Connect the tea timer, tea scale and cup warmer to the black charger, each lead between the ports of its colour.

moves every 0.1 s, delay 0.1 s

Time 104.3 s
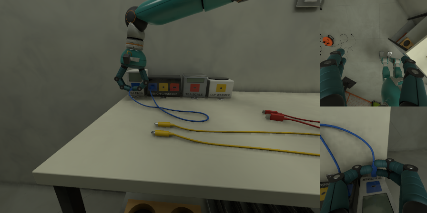C520 R473532376485599500401485506005t500489627i512509630m488512630e547461342 L374458272500600500582500557126t500575645i512426647m488426647e384422201 E466520

hold
hold
hold
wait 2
R501501505
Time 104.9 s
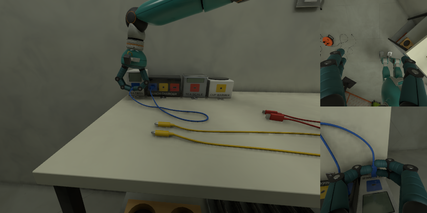C520 R473532377486599501401486506005t500489627i512509630m488512630e546461342 L374458272500600500582500557126t500575645i512426647m488426647e384422202 E466520

R502501509499500499500
R502501509
R501500508
R500500505
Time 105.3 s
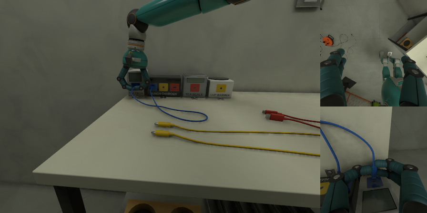C520 R474532380486599500401486506005t500489627i512509630m488512630e545462342 L374458272500600500582500557126t500575645i512426647m488426647e384422201 E466520

hold
hold
R501500502
R501500503
R501500504
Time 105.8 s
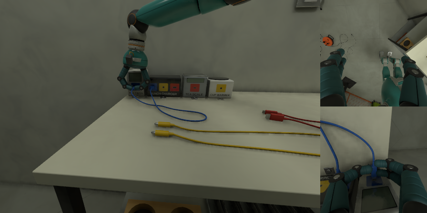C520 R474532381486599500401486506005t500489627i512509630m488512630e544462342 L374458272500600500582500557126t500575645i512426647m488426647e384422202 E466520

R501500505
R501500506
R501499506
R502499508
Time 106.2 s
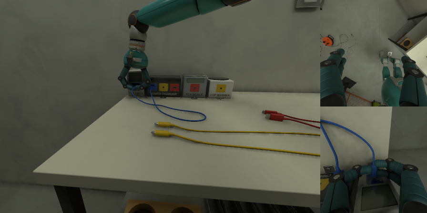C520 R474532383486599500401486506005t500489627i512509630m488512630e543463342 L374458272500600500582500557126t500575645i512426647m488426647e384422202 E466520

R502499509
R502500510
R503500510
hold
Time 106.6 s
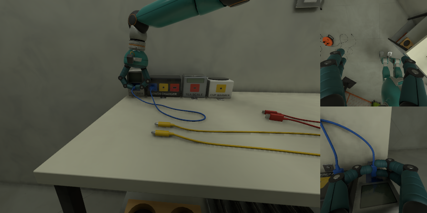C520 R474532384487599500401487506005t500489627i512509630m488512630e542463342 L374458272500600500582500557126t500575645i512426647m488426647e384422202 E466520

hold
R502500505
R501500503
R501500501
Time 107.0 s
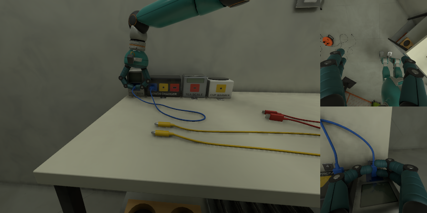C520 R474532384486599500401487506005t500489627i512509630m488512630e542463342 L374458272500600500582500557126t500575645i512426647m488426647e384422202 E466520

R501500500
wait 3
R501500501t500511493i500490494m500488494
Rt500505498i500496498m500494497
R501500502t500497501i500504500m500501499
Rt500494502i500506501m500503500
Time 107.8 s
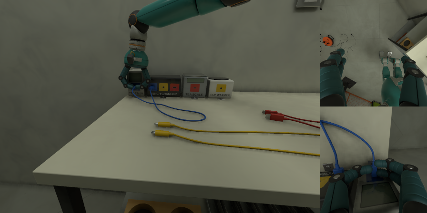C520 R474532384486599500401486506005t500489628i512509630m488512630e543463342 L374458272500600500582500557126t500575645i512426647m488426647e384422202 E466520

Rt500494502i500506501m500503500
Rt500495502i500505501
Rt500498500i500504500
Ri500501500
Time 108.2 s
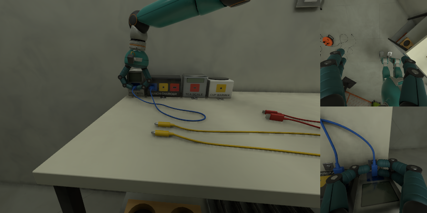C520 R474532384487599500401487506016t500483630i512515631m488516631e543463342 L374458272500600500582500557126t500575645i512426647m488426647e384422201 E466520

R499499499t500501500
R499493498i500499500
R499485495500500499500i500499500
R498478488500501498500i500499500m500499500
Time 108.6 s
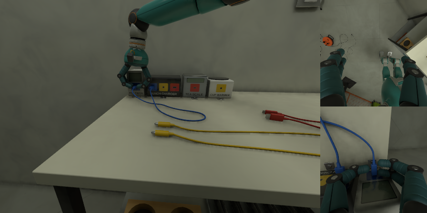C520 R474530384487599500401487506016t500483630i512516631m488516631e543462342 L374458272500600500582500557126t500575645i512426647m488426647e384422201 E466520

R498473480500502496500e503481498
R497470473500502495500e501477497 Le500499501
R496471470499502494500
R497476472499502494500
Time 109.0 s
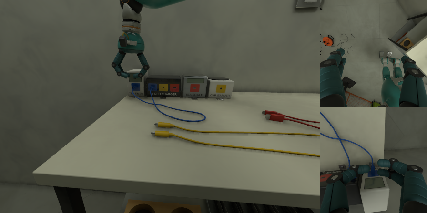C520 R473518374493600501401493508015t500483630i512516631m488515631e544455341 L374458272500600500582500557126t500575645i512426647m488426647e384422201 E466520

R496480477499501495500
R497486484499501496500
R498491489
R500495494
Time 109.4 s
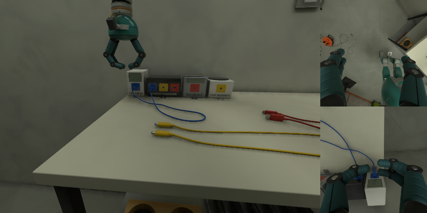C520 R472510365499600500401499511015t500483630i512516631m488515631e543449340 L374458272500600500582500557126t500575645i512426647m488426647e384422201 E466520

R500498498500500499500
R500500500
hold
B500500499
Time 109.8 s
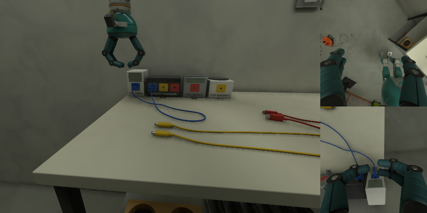C520 R472510364500600500401500510015t500483630i512516631m488515631e542449340 L374458272500600500582500557126t500575645i512426647m488426647e384422201 E466520

B496501489
B489502472
B483502457
B481502453
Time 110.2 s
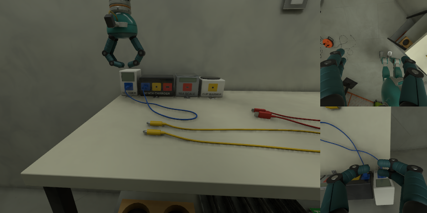C520 R472510364501600500401501511015t500483630i512516631m488515631e540449341 L374458272501600500582499557126t500575645i512426647m488426647e384422200 E466520

B485502461
B492501479
hold
hold
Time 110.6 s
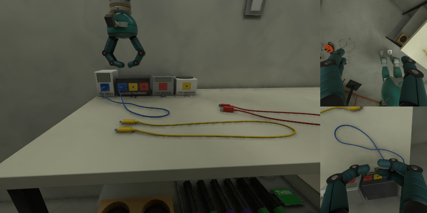C520 R472509364500600500401500510015t500483630i512516631m488515631e542449340 L374458272500600500582500557126t500575645i512426647m488426647e384422202 E466520

hold
hold
hold
hold
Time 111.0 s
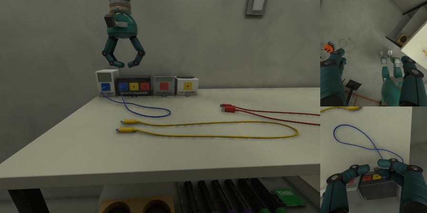C520 R472510364500600500401500510015t500483630i512516631m488515631e542449340 L374458272500600500582500557126t500575645i512426647m488426647e384422201 E466520

R500501498500496500500t500498500i500502500m500502500
R501502494500491500500
R502503490500485500500
R503504487500480500500
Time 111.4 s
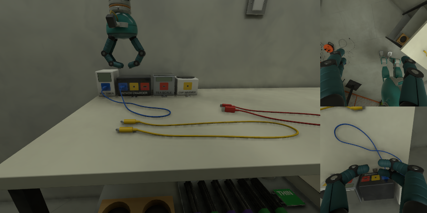C520 R472510362500600500400500501018t500482630i512517631m488517631e543449340 L374458272500600500582500557126t500575645i512426647m488426647e384422201 E466520

R503505484500475500500
R503506481500471500500
R503506480499468500500e506499500
R504506480499467500500
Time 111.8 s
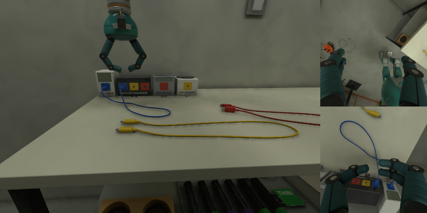C520 R473512355500600501407500462019t500482630i512518631m488517631e546450340 L374458272500600500582500557126t500575645i512426647m488426647e384422201 E466520

R504506479500467500500
R503507479500468500500
R503507479499468500500
R503506479499468500500
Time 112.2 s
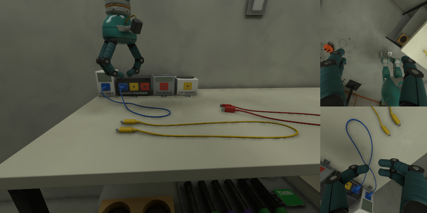C520 R475515346500600500437500423019t500482630i512518631m488517631e549451340 L374458272500600500582500557126t500575645i512426647m488426647e384422201 E466520

R504507479500468500500e502501500
R504509478500468500500e501501500
R504513478500473500500e502505501
R504518477499478500500e499507501
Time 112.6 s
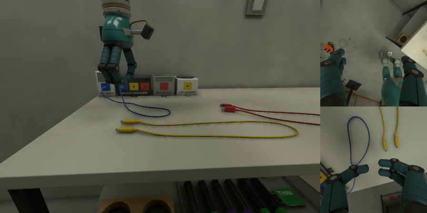C520 R477519336500600501480500402019t500482630i512518631m488517631e551452340 L374458272500600500582500557126t500575645i512426647m488426647e384422201 E466520

R503522479499486500500
R503523482500493500500
R502518487
R501513491
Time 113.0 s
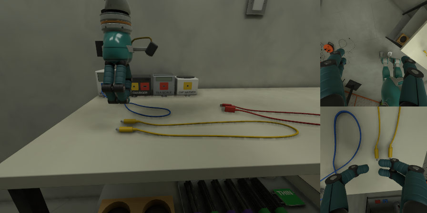C520 R478528328500600500498500400019t500482630i512518631m488517631e551455341 L374458272500600500582500557126t500575645i512426647m488426647e384422201 E466520

hold
R501502499
hold
R500500500
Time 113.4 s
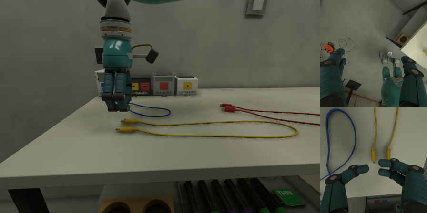C520 R478530326500600500498500400019t500482630i512518631m488517631e550457341 L374458272500600500582500557126t500575645i512426647m488426647e384422201 E466520

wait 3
R505505500496499500500
R510511501493498500500
R512514501492498500500
R510513501493499500500
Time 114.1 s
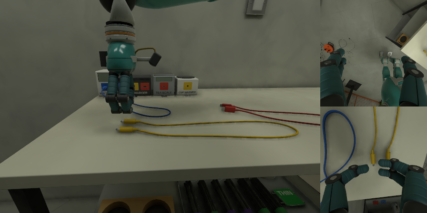C520 R480533326500600495499495400019t500482630i512518631m488517631e553458341 L374458272500600500582500557126t500575645i512426647m488426647e384422202 E466520

R506513500495499500500
R502512500
R500510500500500500500
R500508500
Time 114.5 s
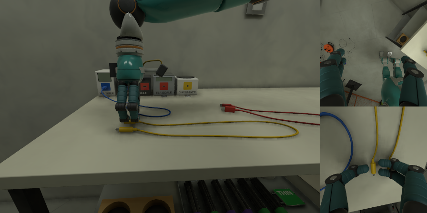C520 R483538326500599487501487401019t500482630i512518631m488517631e555462342 L374458272500600500582500557126t500575645i512426647m488426647e384422201 E466520

R500505500
R500502500
Rt500505500i500496500m500496500
Ri500495500m500495500
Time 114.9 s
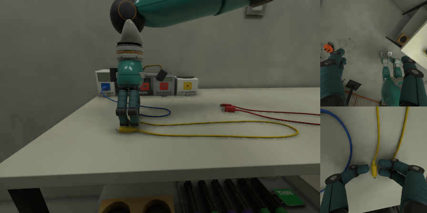C520 R483540326500599488501488401019t500482629i512518631m488517631e555463342 L374458272500600500582500557126t500575645i512426647m488426647e384422202 E466520

Rt500505500i500495500m500495500
Rt500503500i500495500m500495500
Rt500503500i500495500m500495500
Rt500497501i500495500m500500499
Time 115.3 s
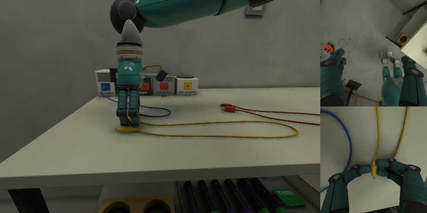C520 R483540326500599488501488401009t500487629i512513631m488513631e555463342 L374458272500600500582500557126t500575645i512426647m488426647e384422201 E466520

Rt500497500i500495500m500501499
Rt500502498i500497498m500496498
Rt500510495i500494496m500491496
Rt500515491i500491493m500487493
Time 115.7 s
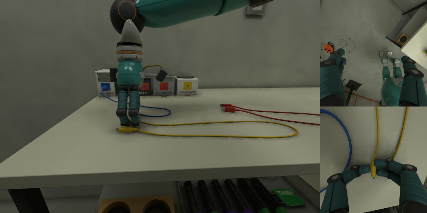C520 R483540326500599488501488401008t500486629i512508631m488512630e555463342 L374458272500600500582500557126t500575645i512426647m488426647e384422202 E466520

Rt500515491i500489493m500487493
R500497500
R500494500t500514491
R500491500m500487493
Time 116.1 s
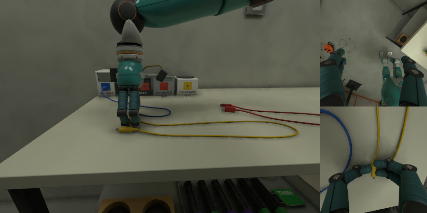C520 R483540326500599488501488401003t500488629i512508629m488510630e555463342 L374458272500600500582500557126t500575645i512426647m488426647e384422201 E466520

R500489500e500490499
R500486500e501490499
R500485500
R500488499
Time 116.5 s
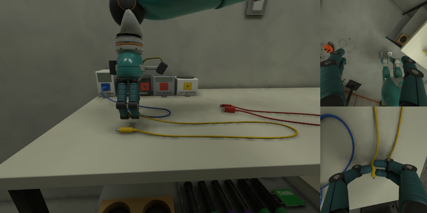C520 R483535326500599488501488401003t500489629i512508630m488510630e556460341 L374458272500600500582500557126t500575645i512426647m488426647e384422201 E466520

R500490500
R500494500
hold
R500500500
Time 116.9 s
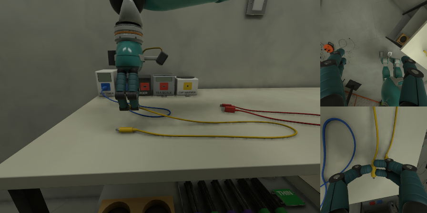C520 R483531326500599488501488401003t500489629i512508630m488510630e556458341 L374458272500600500582500557126t500575645i512426647m488426647e384422201 E466520

hold
hold
R499494504499502500500
R498487509499504500500
R496481515499509500500
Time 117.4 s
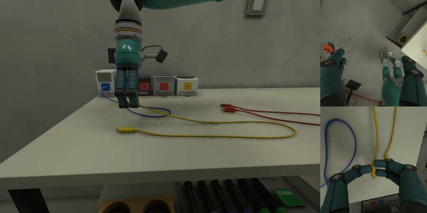C520 R483529327500599487499487401003t500489629i512508630m488510630e556458341 L374458272500600500582500557126t500575645i512426647m488426647e384422201 E466520

R494480521498515500500
R493485525497522500500
R494493526497527500500e502497499
R494499526497530501500e503497499
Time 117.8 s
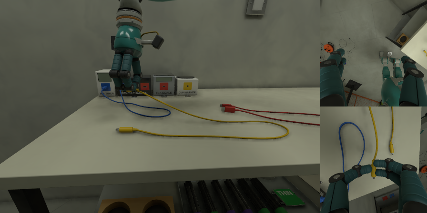C520 R480522337496599484473483405003t500489629i512508630m488510630e557456341 L374458272500600500582500557126t500575645i512426647m488426647e384422201 E466520

R494501525498531501500
R494502525498531501500
R494503524498530502500
R495503524498530502500
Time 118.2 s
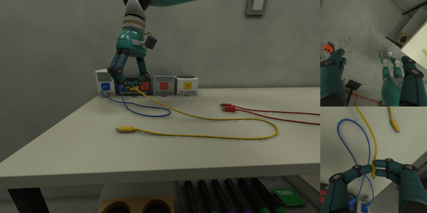C520 R477522347487598484434479428003t500489629i512508630m488510630e558455341 L374458272500600500582500557126t500575645i512426647m488426647e384422202 E466520

R495503524499531502500
R494503524499530503500e502500501
R494504525499530503500e500499500
R495506527500528503500
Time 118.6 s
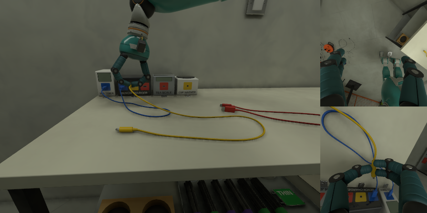C520 R475524358477597490410475465003t500489629i512508630m488510630e558457341 L374458272500600500582500557126t500575645i512426647m488426647e384422201 E466520

R495510528500524502500
R496515528500515501500
R498517527500506501500
R499512522
